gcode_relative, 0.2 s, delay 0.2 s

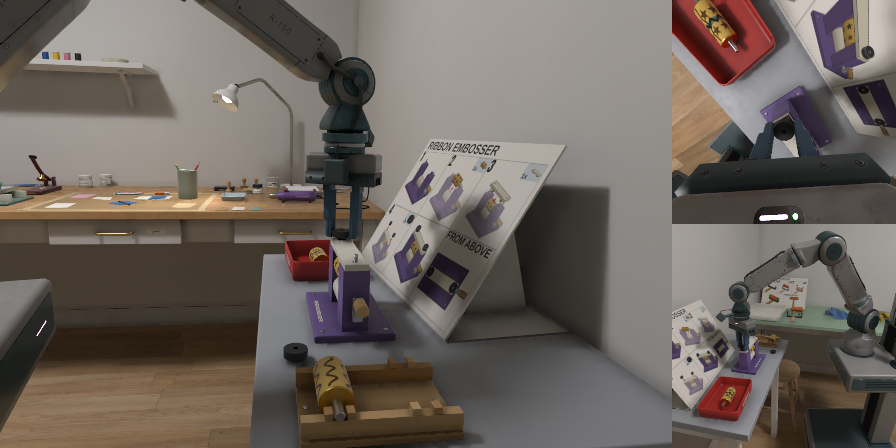R 597 124 122, 0 0 -100, 76 -65 0, 29. Camera 339 -538 274, 34 92 -20, 94 -35 3

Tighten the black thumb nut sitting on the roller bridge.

G91 G1 X-0.3 Y0.9 Z0.0 A0.4 B-0.1 C0.6 S40.5
